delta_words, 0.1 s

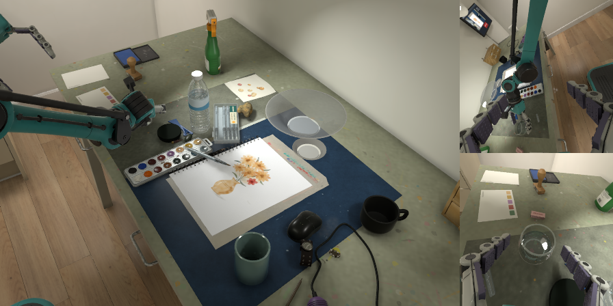R -273 825 1061, -15 64 75, 98 1 19, 104. L -463 558 862, 66 61 -44, -73 38 -57, 116. Camera 868, 0 69 73, 100 0 0

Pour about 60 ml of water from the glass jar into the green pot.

R left 1 down 4 away 5 tipaway 0 L right 0 tipaway 0
